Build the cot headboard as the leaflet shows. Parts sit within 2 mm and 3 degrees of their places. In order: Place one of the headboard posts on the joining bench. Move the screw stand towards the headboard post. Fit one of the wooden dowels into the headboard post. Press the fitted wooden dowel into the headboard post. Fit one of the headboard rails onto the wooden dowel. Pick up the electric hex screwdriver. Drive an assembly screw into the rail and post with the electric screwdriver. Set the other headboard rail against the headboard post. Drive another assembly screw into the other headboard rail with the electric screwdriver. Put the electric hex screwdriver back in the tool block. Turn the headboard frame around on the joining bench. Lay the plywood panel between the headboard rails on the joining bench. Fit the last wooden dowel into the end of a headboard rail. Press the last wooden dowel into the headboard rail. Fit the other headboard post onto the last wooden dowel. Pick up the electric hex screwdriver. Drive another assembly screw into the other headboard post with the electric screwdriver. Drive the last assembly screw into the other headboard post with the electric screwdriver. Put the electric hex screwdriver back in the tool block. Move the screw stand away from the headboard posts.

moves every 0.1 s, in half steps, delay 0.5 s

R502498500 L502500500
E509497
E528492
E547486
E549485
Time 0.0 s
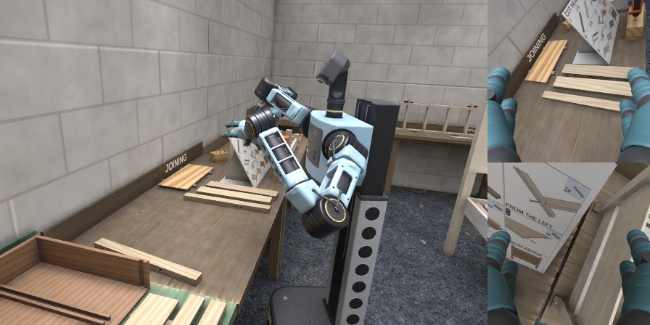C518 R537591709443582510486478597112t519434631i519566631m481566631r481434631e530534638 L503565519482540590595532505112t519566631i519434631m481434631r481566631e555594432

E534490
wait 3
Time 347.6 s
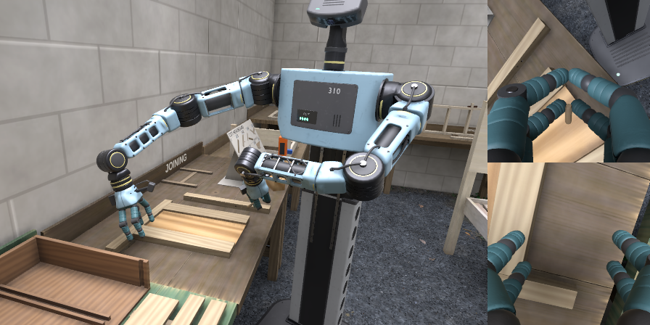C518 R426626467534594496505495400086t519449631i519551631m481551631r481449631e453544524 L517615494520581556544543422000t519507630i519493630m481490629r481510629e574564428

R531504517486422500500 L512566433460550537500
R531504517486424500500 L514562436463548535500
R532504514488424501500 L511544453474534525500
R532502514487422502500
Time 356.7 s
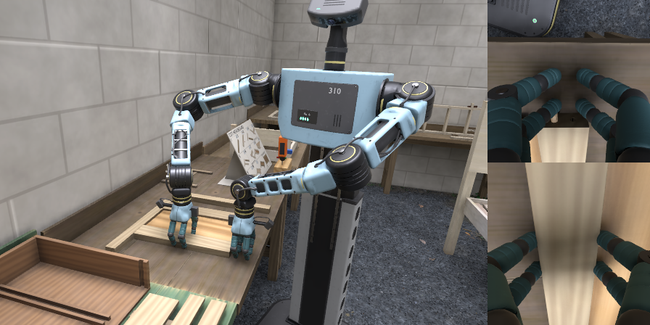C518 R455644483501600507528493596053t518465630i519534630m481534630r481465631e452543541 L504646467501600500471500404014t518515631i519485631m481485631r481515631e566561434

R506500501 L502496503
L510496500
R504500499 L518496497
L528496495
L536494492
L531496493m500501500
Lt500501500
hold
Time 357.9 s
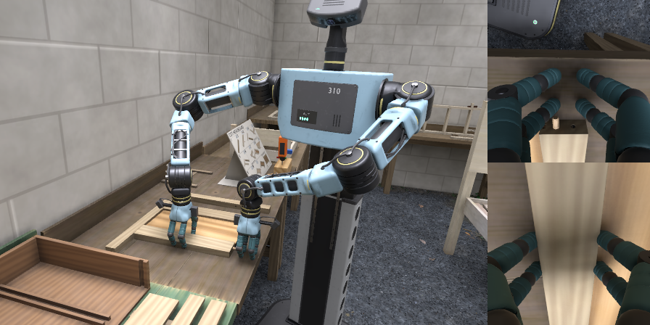C518 R455644483502600507528493596053t518465630i519534630m481534630r481465631e452543541 L509645466500600500472500404014t518515631i519485631m481483632r481515631e570561429

Rt500499500i500499500m500499500r500499500
Rt500498500i500502500m500502500r500498500
Rt500496500i500504500m500504500r500496500
Rt500491500i500510500m500510500r500491500
Rt500488501i500513500m500513500r500488500
Rt500492501i500513500m500512500r500492500
Ri500506501m500505501
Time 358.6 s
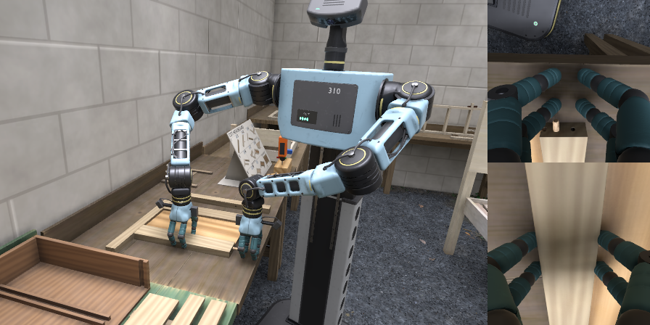C518 R455644483502600507528493596056t518464630i519535630m481535630r481464631e452543541 L510645466500600500472500404015t518516631i519485631m481484631r481515631e570561428

Rt501501500i500501500
Ri500498500m500498500
R503486501
R503464501
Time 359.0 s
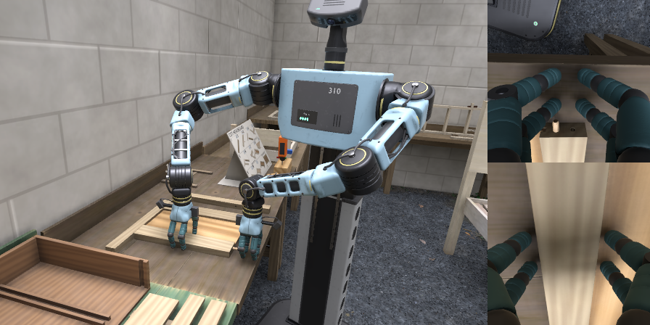C518 R456644483502600507527493596076t518454631i519545631m481545631r481455631e452543541 L510645466500600500472500404015t518516631i519485631m481484631r481515631e570561428

R503442501
R503428501
R504436502
R503458501
hold
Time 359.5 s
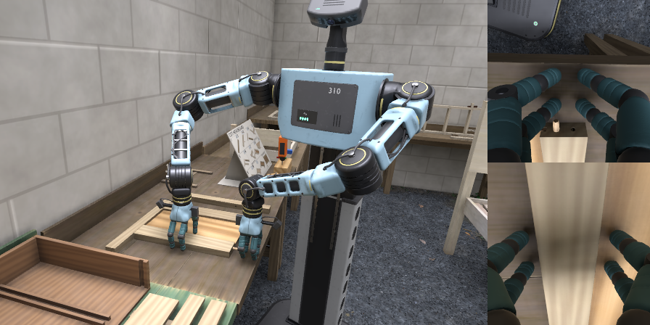C518 R456644483502600506527493596079t519453631i519548631m481547631r481453631e452543541 L510645466500600500472500404015t518516631i519485631m481484631r481515631e570561428

hold
hold
hold
R481478469 L507460500500496500500t500506500i500493500m500494499r500507500
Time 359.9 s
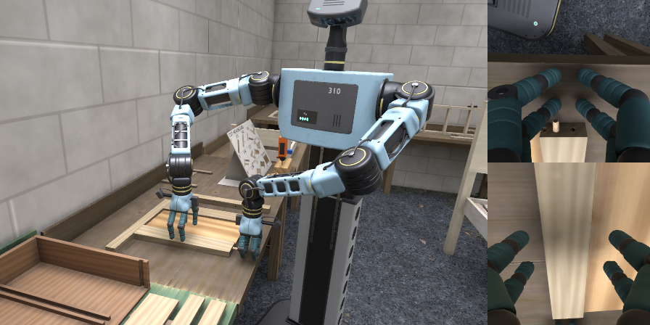C518 R456634483502600506527494596078t519453631i519548631m481547631r481453631e452539545 L510645466500600500472500404015t518516631i519485631m481484631r481515631e570561428

R458458436 L516424501500488500500t500518500i500481500m500482499r500519500
R441444412 L532410500500468500500t500519501i500480501m500480500r500520500e519466453
R441442407 L550422499500450500500t500514500i500485500m500485500
R457456430 L566438500500436500500
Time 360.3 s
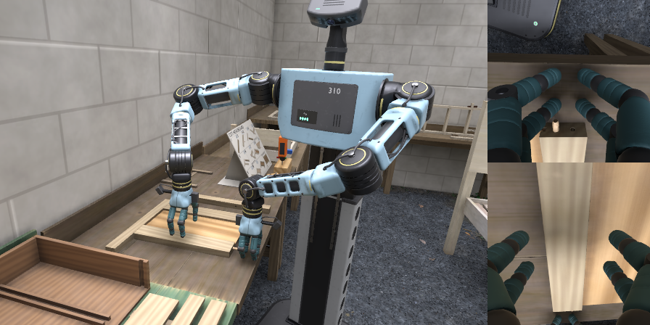C518 R456632483502600506528493596078t519453631i519548631m481547631r481453631e452538546 L510645466500600500472500404015t518516631i519485631m481484631r481515631e570561428

R477472463 L570452503500432500500
L554468504500448500500
hold
hold
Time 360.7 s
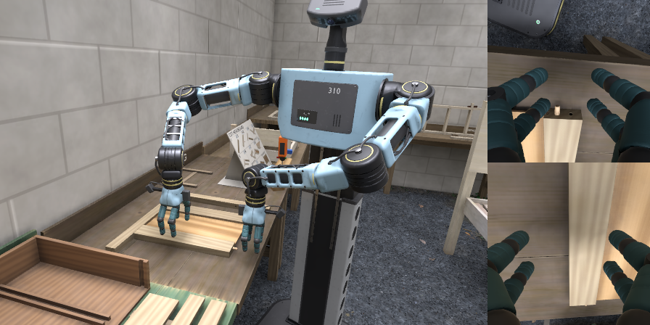C518 R449626473502600507527493596078t519453631i519548631m481547631r481453631e451539541 L513635466500600500482500402047t518532631i519469631m481469631r481531631e572558424

hold
hold
L504498499
L504498499
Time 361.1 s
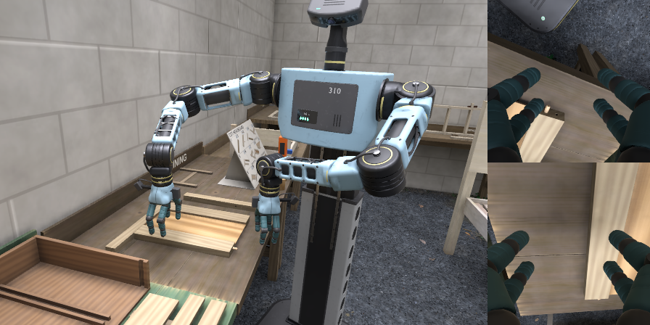C518 R444621467502600507527493596078t519453631i519547631m481547631r481453631e451538534 L522627466499600500515500401056t518536631i519464631m481465631r481536631e578557417

B497498497
B490494486
R502498503 B480488471
B469482456
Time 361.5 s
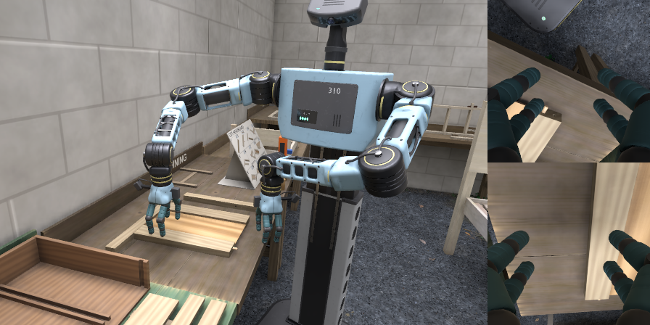C518 R444622467502600506527493596078t519453631i519547631m481547631r481453631e451538534 L523627466500600500518500402056t518536631i519464631m481465631r481536631e579557417

B460476445
B453473436
B450472432
L501500499500498500500 B449472430
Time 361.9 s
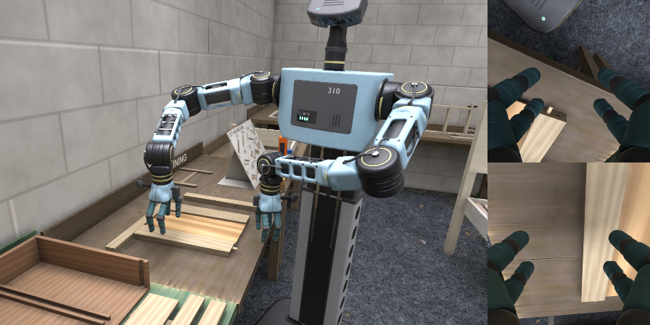C518 R443622473502600507530493595078t519453631i519547631m481547631r481453631e451538539 L522627470500600501515501401056t518536631i519464631m481465631r481536631e578557419

L504500496 B451473432
B456475438
B463479448
B471483460
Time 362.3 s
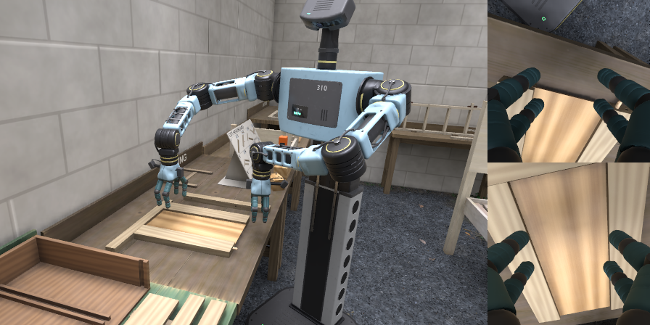C518 R441622527503600506549493587078t519453631i519547631m481547631r481453631e463538591 L517627508500600500495500400056t518536631i519464631m481465631r481536631e561557446

B481489474
B492495488
hold
hold
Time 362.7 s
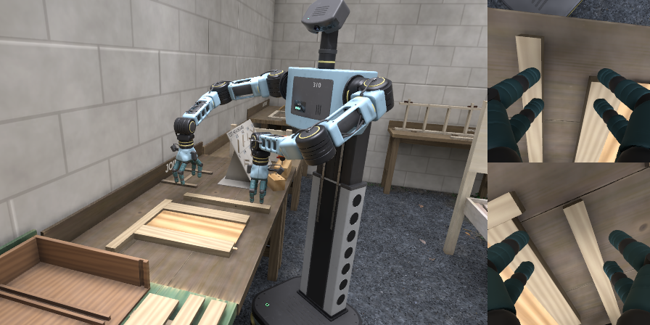C518 R449621574504600505564494576078t519453631i519547631m481547631r481453631e482538632 L520627542500600500477500403056t518536631i519464631m481464631r481536631e552557472

hold
hold
hold
hold
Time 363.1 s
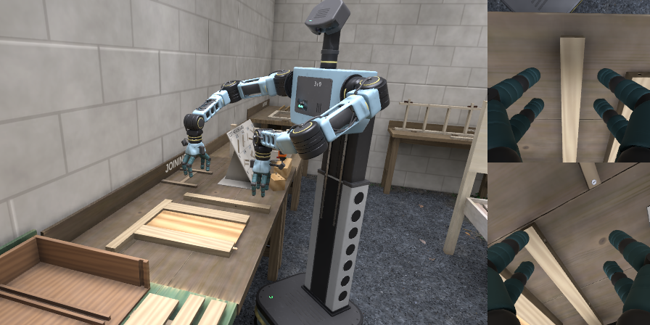C518 R453621586504600505568494573078t519453631i519547631m481547631r481453631e489538643 L522627550500600500472500404056t518536631i519464631m481464631r481536631e550557479

hold
hold
hold
L501500498
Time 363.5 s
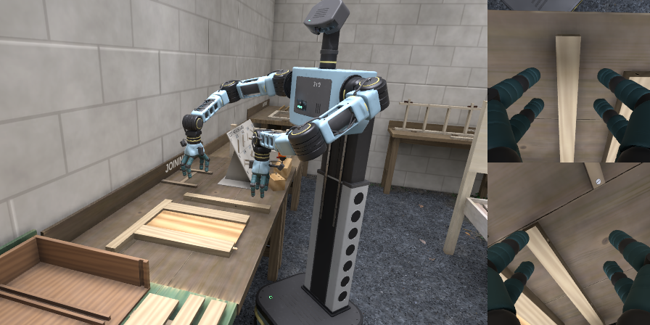C518 R452621586504600505568493573078t519453631i519547631m481547631r481453631e489538643 L522627550500600500472500404056t518536631i519464631m481464631r481536631e550557480

R504498502
hold
hold
hold
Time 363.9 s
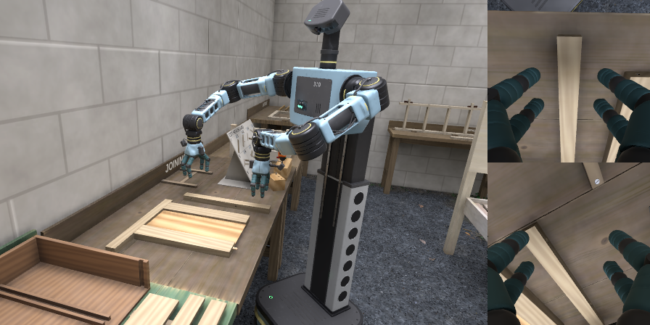C518 R452621585505600505568493573078t519453631i519547631m481547631r481453631e489538643 L522627549500600500472500404056t518536631i519464631m481464631r481536631e550557480

L500530500
L500560500
L500576500
L500578500
L501570498
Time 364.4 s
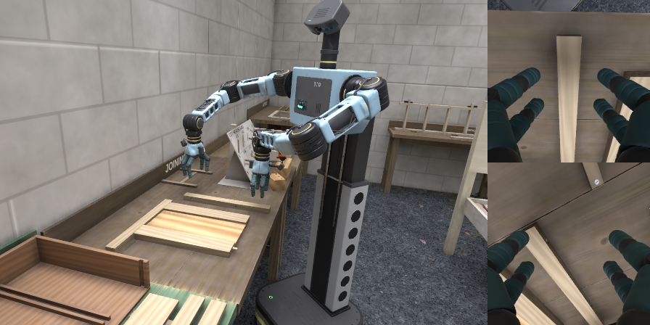C518 R452621586504600505568493573078t519453631i519547631m481547631r481453631e489538643 L522627549500600500472500404056t518536631i519464631m481464631r481536631e550557480

L503562499
L503542499
L503522499
hold
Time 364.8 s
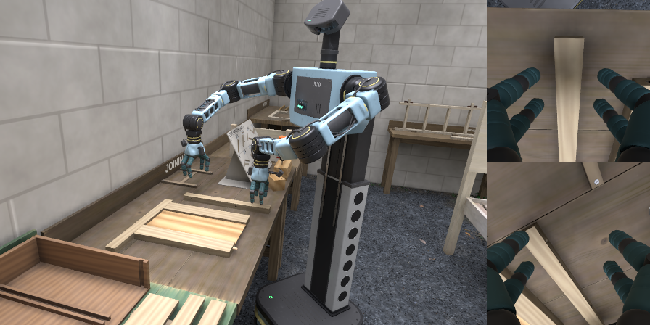C518 R452621586504600505568493573078t519453631i519547631m481547631r481453631e489538643 L521636549500600500472500404056t518536631i519464631m481464631r481536631e551560481

hold
hold
hold
Lt500488500i500512500m500512500r500488500
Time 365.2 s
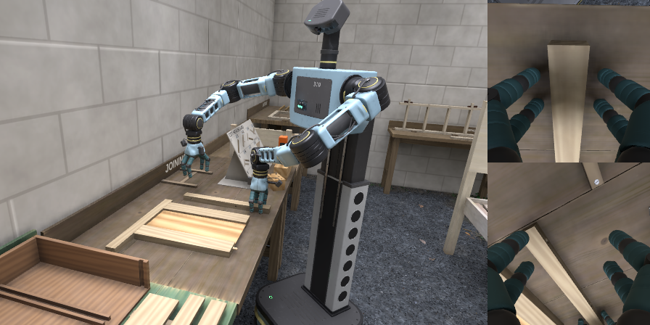C518 R452621586504600505568493573078t519453631i519547631m481547631r481453631e489538643 L521645549500600500472500404056t518536631i519464631m481464631r481536631e552564484

hold
Lt500488500i500512500m500512500r500488500
Lt500492500i500508500m500508500r500492500
Lt500489497i500517495m500517495r500482495
Lt500474488i500538480m500539479r500462480
Lt500462476i500552458m500553457r500449458
